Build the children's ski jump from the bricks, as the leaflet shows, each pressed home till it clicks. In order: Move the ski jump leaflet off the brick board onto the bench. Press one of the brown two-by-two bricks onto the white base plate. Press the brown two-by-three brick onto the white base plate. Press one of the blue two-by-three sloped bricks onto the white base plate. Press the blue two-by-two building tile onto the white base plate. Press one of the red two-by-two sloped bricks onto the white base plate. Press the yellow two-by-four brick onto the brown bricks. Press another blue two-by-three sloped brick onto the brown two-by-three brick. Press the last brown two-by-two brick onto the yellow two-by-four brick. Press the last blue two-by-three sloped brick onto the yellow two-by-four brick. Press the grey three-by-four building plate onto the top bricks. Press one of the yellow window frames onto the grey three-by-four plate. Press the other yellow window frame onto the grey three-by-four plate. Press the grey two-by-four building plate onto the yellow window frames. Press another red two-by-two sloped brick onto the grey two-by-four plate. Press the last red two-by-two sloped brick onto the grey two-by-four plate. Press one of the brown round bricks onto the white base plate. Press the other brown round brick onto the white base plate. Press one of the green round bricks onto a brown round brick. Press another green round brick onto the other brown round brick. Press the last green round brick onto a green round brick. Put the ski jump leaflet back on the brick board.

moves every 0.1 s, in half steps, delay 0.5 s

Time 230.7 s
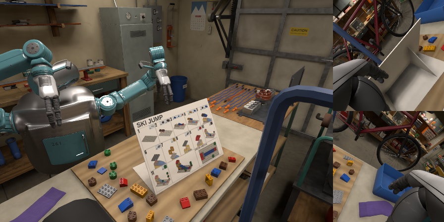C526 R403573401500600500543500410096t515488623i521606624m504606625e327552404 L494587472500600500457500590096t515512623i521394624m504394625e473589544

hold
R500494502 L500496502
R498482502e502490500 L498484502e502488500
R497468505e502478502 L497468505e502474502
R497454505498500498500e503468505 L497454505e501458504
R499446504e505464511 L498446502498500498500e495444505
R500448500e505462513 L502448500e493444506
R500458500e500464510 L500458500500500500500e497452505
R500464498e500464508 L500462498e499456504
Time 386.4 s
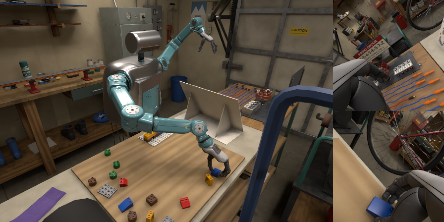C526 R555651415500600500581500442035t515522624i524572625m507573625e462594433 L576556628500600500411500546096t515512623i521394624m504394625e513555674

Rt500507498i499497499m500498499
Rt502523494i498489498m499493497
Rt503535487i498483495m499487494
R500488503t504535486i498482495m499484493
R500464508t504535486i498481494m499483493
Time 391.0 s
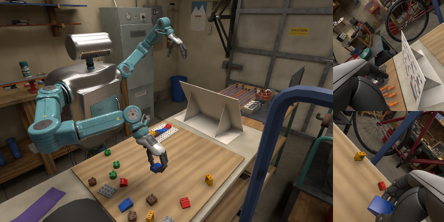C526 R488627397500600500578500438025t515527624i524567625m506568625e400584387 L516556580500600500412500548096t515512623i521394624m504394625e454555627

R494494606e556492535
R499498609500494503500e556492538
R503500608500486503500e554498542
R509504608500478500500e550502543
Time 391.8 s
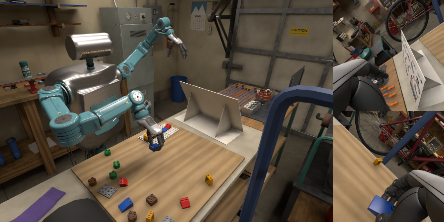C526 R486624433500600500574500433025t515527624i524567625m506568625e417583398 L516556580500600500412500548096t515512623i521394624m504394625e454555627

R494516606500504500500i497480493m500483493e552496577
R489516604500514500500e552470589
R487518599500520500500e546468594
R488524583500520500500e534492584
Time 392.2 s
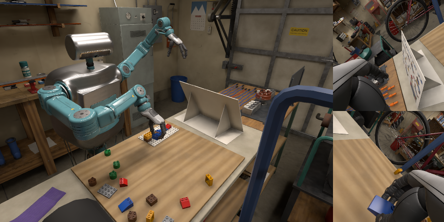C526 R487626455500600500584500446025t515527624i524567625m506568625e428584409 L516556580500600500412500548096t515512623i521394624m504394625e454555627

R490526565500518500500
R494530539
R497530520500504500500
R500518506
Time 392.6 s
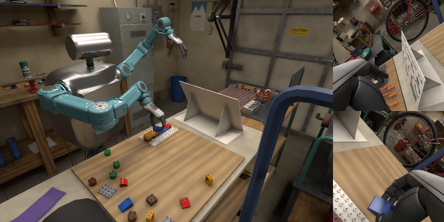C526 R486629478500600500581500442025t515527624i524567625m507568625e438581427 L516556580500600500412500548096t515512623i521394624m504394625e454555627

hold
hold
R500510503500502497500
R500518503497502494500
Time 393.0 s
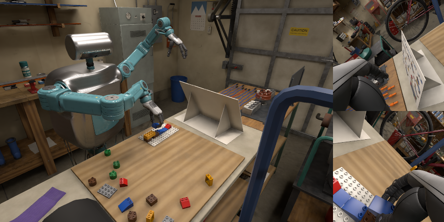C526 R484635490500600499575500434025t515527624i524567625m507568625e442584438 L516556580500600500412500548096t515512623i521394624m504394625e454555627

R500522503
R500522500
R497520500
R497514500
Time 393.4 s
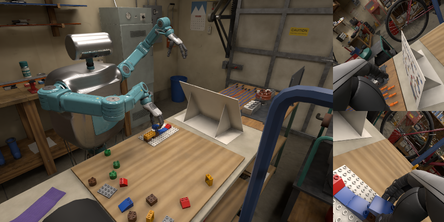C526 R484637490500600500575500433025t515527624i524567625m507568625e442585438 L516556580500600500412500548096t515512623i521394624m504394625e454555627

R499510501
R500508500
R500504497
R502502493
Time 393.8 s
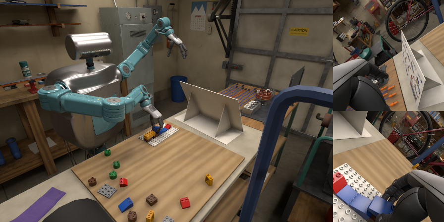C526 R484642490502600498574497433025t515527624i524567625m507568625e442587439 L516556580500600500412500548096t515512623i521394624m504394625e454555627

R500502494
hold
R499502501500502500500
R498502504
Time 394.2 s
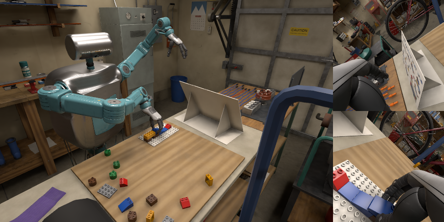C526 R484643491502600498574497433025t515527624i524567625m507568625e441588439 L516556580500600500412500548096t515512623i521394624m504394625e454555627

R503502503
R504504502t506534486
R503510500499500501500e499518501
R503516500e498526504
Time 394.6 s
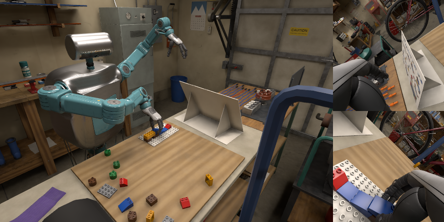C526 R484643490502600499574497433025t515527624i524567625m507568625e441588439 L516556580500600500412500548096t515512623i521394624m504394625e454555627

R503522500497500503500
R503526500496500504500
R501522501t505535485i498483495m499484494
hold
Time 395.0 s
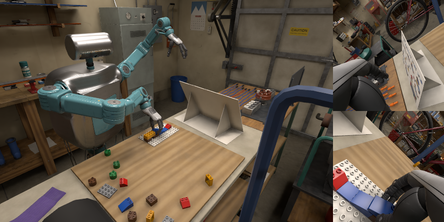C526 R484644490502600498573497432025t515527624i524567625m507567625e441590439 L515556580500600500412501548096t515512623i521394624m504394625e454555627

hold
R503510500t502519495i498491498m499492498
R503502500t500500501i499500500m500499500
R503502500t500499500i500501500m500501500
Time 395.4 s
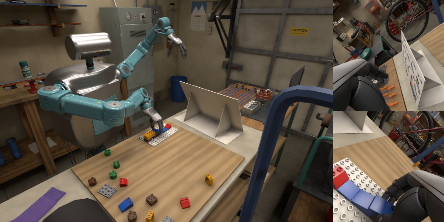C526 R484645490501600496573497432025t514527624i524567625m507567624e441591440 L515556580501600500412501548096t515512623i521394624m504394625e454555627

R500502500t500499500i500502500
Rt501499500i500502500m500502500
Rt501498500i500502500m500503500
Rt501494500i500505500m500506500
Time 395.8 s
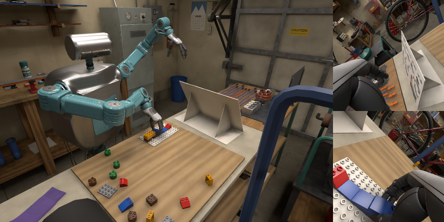C526 R484644490500600496573497432026t514527624i524567625m506568625e442591440 L515556580500600500412501548096t515512623i521394624m504394625e454555627

Rt501496500m500505500
Ri500502500m500502500
R501494499500498500500t500497500i500503500m500502500
R500472492500496500500
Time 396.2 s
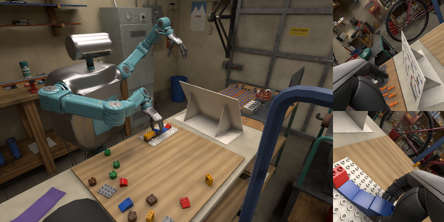C526 R484645490500600496574497432031t514524624i524570625m507570625e442591440 L516556580500600500412500548096t515512623i521394624m504394625e454555627

R500454477500492500500t500498500
R500454448500480500500
R502464421500470500500
R501476405501464501500e453472387
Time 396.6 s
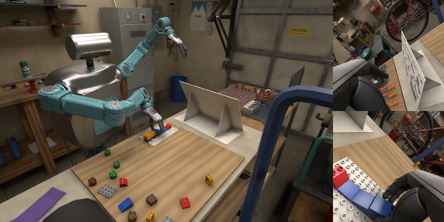C526 R484645490500600496574497432040t515520624i524574625m507575625e442591440 L516556580500600500412500548096t515512623i521394624m504394625e454555627

R501486402501462501500e441476390
R501492402500462500500
R501494402500462500500
R502496401501462501500
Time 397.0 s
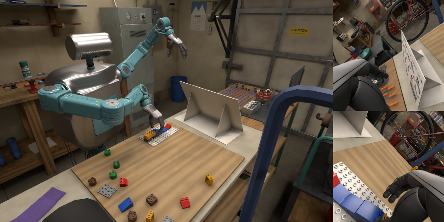C526 R484635480501600496582497443044t515517624i524576625m507576625e438586427 L516556580500600500412501548096t515512623i521394624m504394625e454555627

R502496401501462501500
R501496402501462501500e414492433
R501496402500462500500e418490446
R502494401500462500500
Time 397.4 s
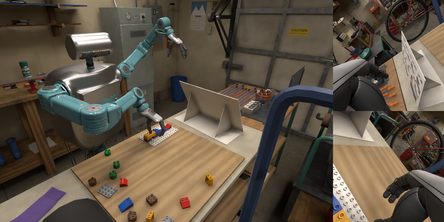C526 R484633462501600497594498465044t515517624i524576625m507576625e424582405 L516556580500600500412501548096t515512623i521394624m504394625e454555627

R502496401501462501500
R502496401501462501500
R501496402500462500500
R501496402500462500500
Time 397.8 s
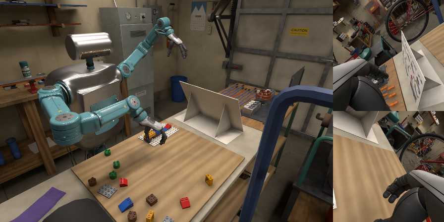C526 R485632439501600498600499496044t515517624i524576625m507576625e406581390 L516556580500600500412501548096t515512623i521394624m504394625e454555627

R501496402500462500500
R501496402500460500500
R502498404499460501500
R503502405499462501500
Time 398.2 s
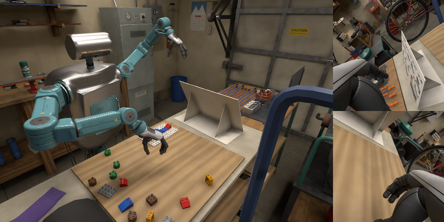C526 R485631420501600499598499520044t515517624i524576625m507576625e394581385 L516556580500600500412500548096t515512623i521394624m504394625e454555627

R503506408499464501500
R502514421499468501500
R501522438497474500500
R499528462497486500500
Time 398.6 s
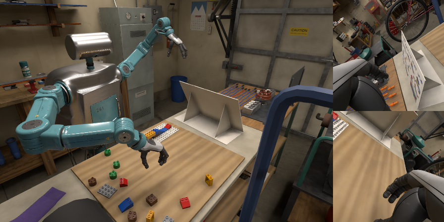C526 R485630399501600500589499546044t515517624i524576625m507576625e394584385 L516556580500600500412500548096t515512623i521394624m504394625e454555627

R499528482499494501500
R499518493
R501508499
hold
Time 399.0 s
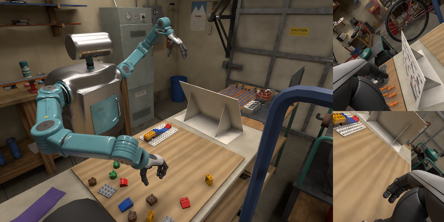C526 R486633381500600501574499568044t515517624i524576625m507576625e406586391 L516556580500600500412500548096t515512623i521394624m504394625e454555627

hold
R499502501
R496518501499504499500
R491536503500506500500
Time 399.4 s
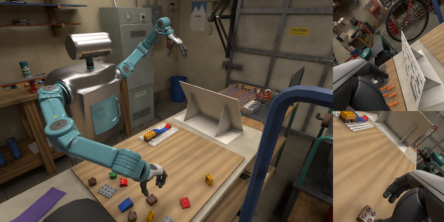C526 R485637378500600500572500570044t515517624i524576625m507576625e409587393 L516556580500600500412500548096t515512623i521394624m504394625e454555627

R493546504500504500500
R494546503t500503500i500498500m500498500e490516496
R499538501500502500500t500506500i500495500m500495500
R500528500
